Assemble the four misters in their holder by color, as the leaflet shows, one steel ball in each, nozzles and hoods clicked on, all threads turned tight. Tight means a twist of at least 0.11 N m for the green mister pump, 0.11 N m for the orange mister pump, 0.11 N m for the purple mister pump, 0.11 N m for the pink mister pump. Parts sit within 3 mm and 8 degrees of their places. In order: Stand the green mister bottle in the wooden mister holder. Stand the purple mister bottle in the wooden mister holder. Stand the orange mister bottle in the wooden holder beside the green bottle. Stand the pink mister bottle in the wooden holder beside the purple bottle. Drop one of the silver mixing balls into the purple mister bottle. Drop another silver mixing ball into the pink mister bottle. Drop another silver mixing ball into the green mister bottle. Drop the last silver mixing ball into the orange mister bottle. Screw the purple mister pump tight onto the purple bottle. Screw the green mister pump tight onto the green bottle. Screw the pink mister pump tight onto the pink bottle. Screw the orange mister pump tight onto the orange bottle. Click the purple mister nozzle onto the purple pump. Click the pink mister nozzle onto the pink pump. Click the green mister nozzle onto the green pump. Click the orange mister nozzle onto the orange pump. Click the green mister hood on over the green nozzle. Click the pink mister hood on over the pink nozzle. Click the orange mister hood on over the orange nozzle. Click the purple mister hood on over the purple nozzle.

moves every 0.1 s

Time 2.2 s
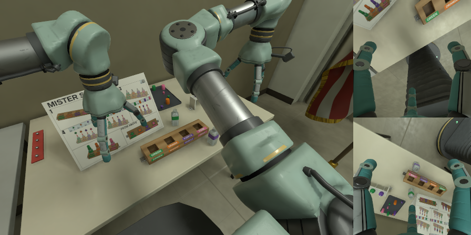C540 R562568369500600500415500448142t500418647i571541647m429541647e506526331 L459579322500600500585500552142t500582647i571459647m429459647e409526273

R500498498 L500499498
L496500495
L489501489
L475504477
L461508464
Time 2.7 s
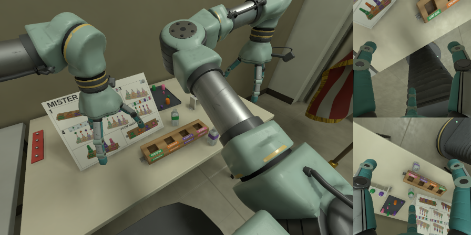C540 R562568368500600500415500448142t500418647i571541647m429541647e505526331 L456580319500600500585500552142t500582647i571459647m429459647e405526271

L448511452
L442513445
L439513443
L439513442
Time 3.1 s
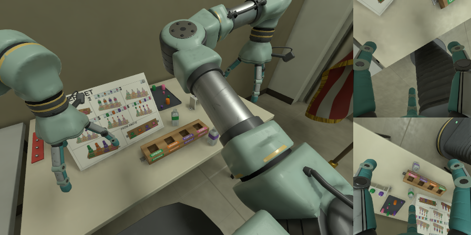C540 R562567368500600500415500448142t500418647i571541647m429541647e506526331 L439584303500600500585500552142t500582647i571459647m429459647e387530256

R500499499 L442513446
L447512450
L454512456
L459512460
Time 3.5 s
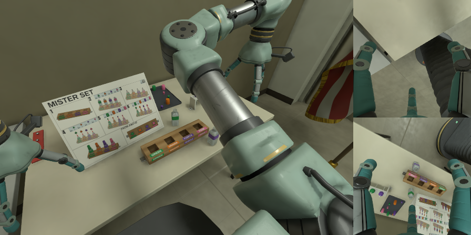C540 R562568369500600500415500448142t500418647i571541647m429541647e506526332 L421589287501600500585499552142t500582647i571459647m429459647e373533236

L466514467
L474515475
L484513484
hold
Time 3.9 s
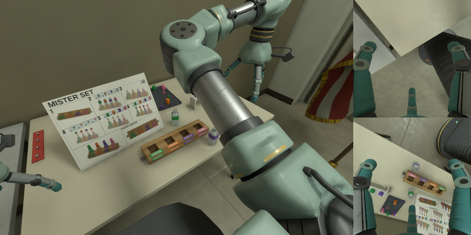C540 R562567369500600500415500448142t500418647i571541647m429541647e506526332 L411593278501600500585500552142t500582647i571459647m429459647e368537223

hold
hold
hold
hold
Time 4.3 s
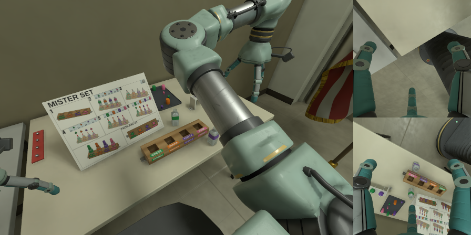C540 R562568369500600500415500448142t500418647i571541647m429541647e506526332 L411594278500600500585500552142t500582647i571459647m429459647e367537222

L500499499
hold
R501499499
R502499498500501499500
R505499497499502498500
R508500495498504497500
R512500493497506495500
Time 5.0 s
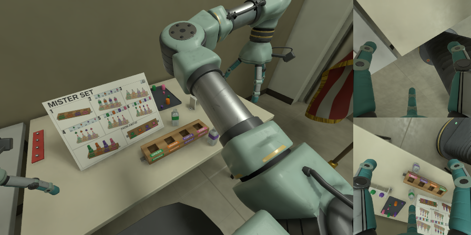C540 R563568368502600499414501449142t500418647i571541647m429541647e506527332 L411594278500600500585500552142t500582647i571459647m429459647e367537222

R515500492496509493500
R518500490496511491500
R520499488495513489500
R522498485494514488500e503525509
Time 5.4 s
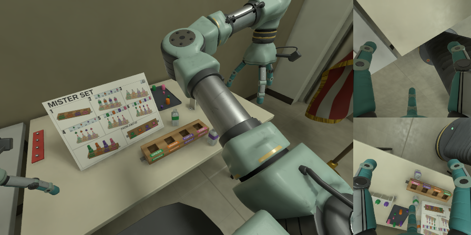C540 R569568365510599494409507459142t500418647i571541647m429541647e507531334 L411594278500600500585500552142t500582647i571459647m429459647e367537222

R524497483494516486500
R526495481493518483500
R527493479493520481500
R527490478493521478500
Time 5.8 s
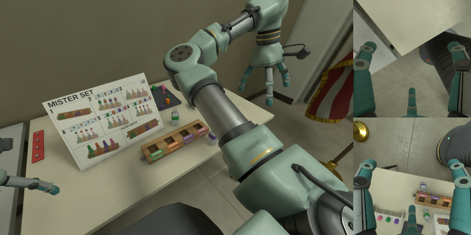C540 R577567360525595483405521476142t500418647i571541647m429541647e508540337 L411595278500600500585500552142t500582647i571459647m429459647e367537222

R525487476493523476500e508537509
R524484475494524473500e510543509
R521481474494525471500e511545508
R517477474495525468500e511545506
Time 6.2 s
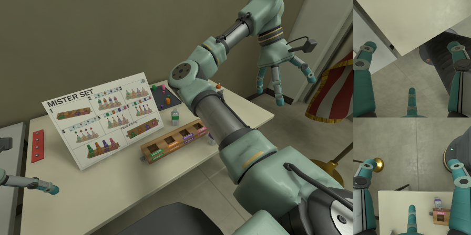C540 R586561351544583467412547499142t500418647i571541647m429541647e511551340 L411594278500600500585500553142t500582647i571459647m429459647e367537222

R512473474496526465500e513546505 Le499503502
R506471475498526462500e515548503
R499469476499525458500e517552501
R490468478500524455500e518554498
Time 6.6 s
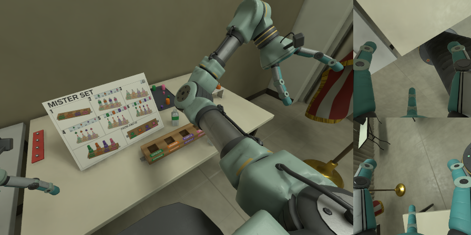C540 R589553343562560449440578519142t500418647i571541647m429541647e516567341 L411595278500600500585500552142t500582647i571459647m429459647e367538223

R482469480501522452500e520556495
R473470484502520449500e522556492
R466473487504516447500e525554490
R462476493504511447500e528552488
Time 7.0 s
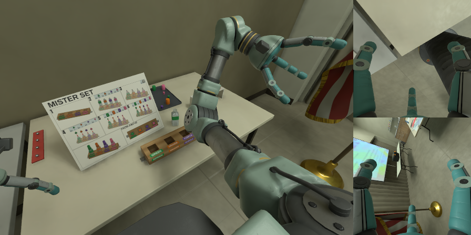C540 R582542337572522434496596529142t500418647i571541647m429541647e523585339 L411594278500600500585500552142t500582647i571459647m429459647e367538223

R463479499504504449500e533546489
R470479508501497454500e539538490
R478476518496489459500e545528493
R485472529490484465500e550518495
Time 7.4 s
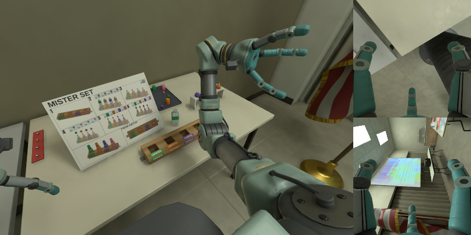C540 R571534339574484435546583532142t500418647i571541647m429541647e535599336 L411594278500600500585500552142t500582647i571459647m429459647e367538222

R486471539484481467500
R483473546478480468500
R475479550474483467500e558504494
R466487547471490464500e561501492
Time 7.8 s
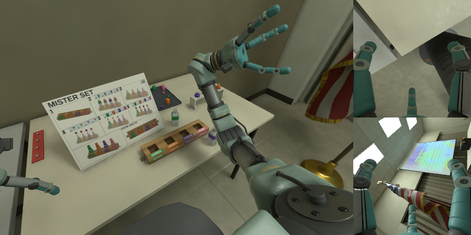C540 R565524354572445458568568529142t500418647i571541647m429541647e553602334 L411595278500600500585500552142t500582647i571459647m429459647e367538223

R454497535471503460500e566496490
R443509515475522455500e570491486
R434526494484539451500e573484484
R431546479497550448500e573477481
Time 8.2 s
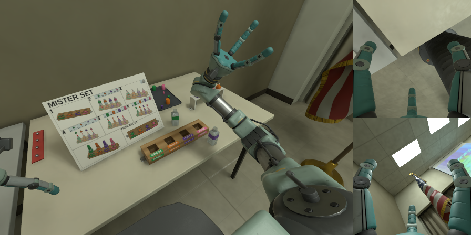C540 R547524362532409473594533500142t500418647i571541647m429541647e575600330 L411594278500600500585500552142t500582647i571459647m429459647e367538222

R435568470509553446500e571470479
R446583465522550445500e567464477
R461583463533540448500e558461478
R474565465540528452500e544463483
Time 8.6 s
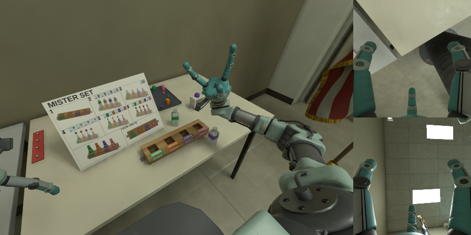C540 R526548352458418462584482448142t500418647i571541647m429541647e598590323 L410595278500600500585500552142t500582647i571459647m429459647e367538223

R482539472543518457500e530466490
R486517482541511461500e519470495
R488505492536508463500e510473501
R490501500529506465500e502479505
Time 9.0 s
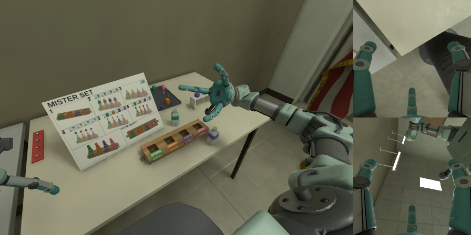C540 R519560345423468445563477426142t500418647i571541647m429541647e606579320 L410594278500600500585500552142t500582647i571459647m429459647e367538223

R491500505523504465500e495482510
R493501508516503465500e490484513
R494502511512505465500e487483516
R496501515509508465500e487482515
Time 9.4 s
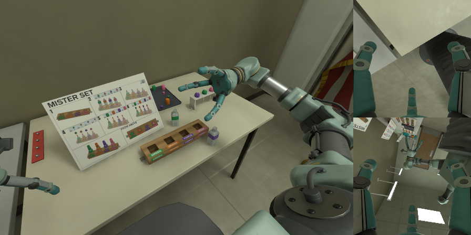C540 R517563347417512446549472418142t500418647i571541647m429541647e605573323 L410594278500600500585500552142t500582647i571459647m429459647e367538223

R499498520508512466500e487482514
R502493526507517467500e487479514
R505488530507522470500e488477513
R508483534506526473500e488478512
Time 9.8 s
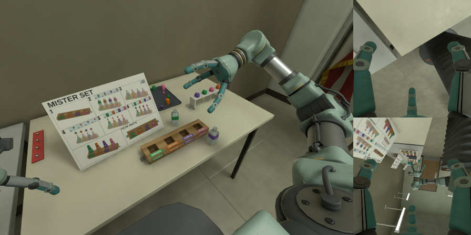C540 R517562356420546462523465409142t500418647i571541647m429541647e601566327 L410594278500600500585500552142t500582647i571459647m429459647e367538223

R511478536506529476500
R514473537505532479500
R516471537505534481500
R518475535504534482500
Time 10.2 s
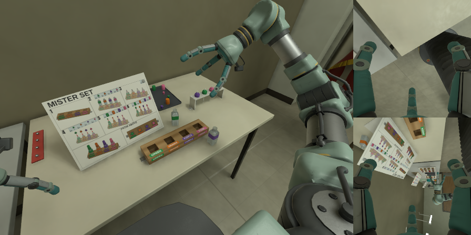C540 R521556369427568491483469406142t500418647i571541647m429541647e599558330 L410594278500600500585500552142t500582647i571459647m429459647e367538223

R517488531503531482500
R514506523501523481500
R511523515499515481500e496487502
R509534508497508481500e495490503 L500499499
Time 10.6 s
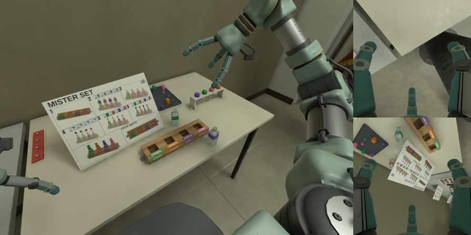C540 R527556379443581512451478415142t500418647i571541647m429541647e597552331 L410594278500600500585500552142t500582647i571459647m429459647e367538223

R509538504496505482500e499492500
R510538501495503483500e496496502
R512535499495503484500e498495501
R513533499495502484500e496495502
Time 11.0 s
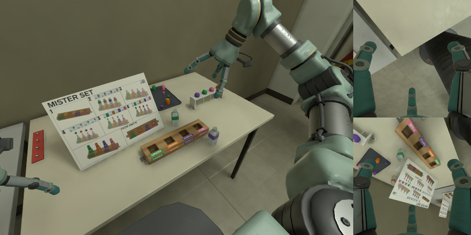C540 R530569380460591510443484419142t500418647i571541647m429541647e597550331 L410594278500600500585500552142t500582647i571459647m429459647e367538223

R514530498496502485500e498496501
R514529498496502486500e497495501
R514526497497502487500
R515523497497502488500
